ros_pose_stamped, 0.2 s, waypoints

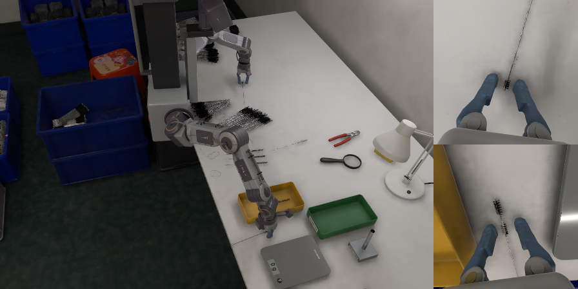R 358 -524 715, 8 3 -100, 34 -94 0, 27. L 402 450 715, -1 -9 -100, -99 12 0, 24. Base. Camera 73 -1341 2058, 7 70 -72, 100 -9 1
right_pose: {position: {x: 0.3583, y: -0.5236, z: 0.7152}, orientation: {x: -0.984, y: -0.173, z: -0.041, w: 0.007}}
right_gripper: {position: 0.0268}
left_pose: {position: {x: 0.4016, y: 0.4503, z: 0.7151}, orientation: {x: 0.664, y: -0.746, z: 0.029, w: 0.032}}
left_gripper: {position: 0.0236}
base: {forward: 0.0000, left: 0.0000, turn_left: 0.000}

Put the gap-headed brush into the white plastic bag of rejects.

right_pose: {position: {x: 0.3584, y: -0.5226, z: 0.7112}, orientation: {x: -0.984, y: -0.173, z: -0.041, w: 0.007}}
right_gripper: {position: 0.0168}
left_pose: {position: {x: 0.3997, y: 0.4505, z: 0.7111}, orientation: {x: 0.665, y: -0.746, z: 0.025, w: 0.036}}
left_gripper: {position: 0.0076}
base: {forward: -0.0001, left: 0.0000, turn_left: 0.000}
